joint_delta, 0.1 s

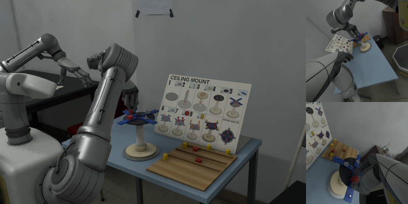R joints 135 13 -103 68 137 -114 170, 555 77 188, 0 0 -100, -21 -98 0, 9, tips 16 33 134, 17 68 135, 7 49 68, -11 46 60. L joints 81 99 -47 95 136 -91 -39, 510 448 234, 0 0 -100, -36 93 0, 104, tips 6 35 118, 25 -136 118, 7 -137 118, -12 -138 114. Torso joints 475. Base. Camera -252 -830 611, 68 66 -31, 68 -73 -5

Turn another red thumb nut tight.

R500498499493503495504501t500499500i500500499m500500500r500500500 L500500500500501500500500t500500500m500500500r500500500 B500500500
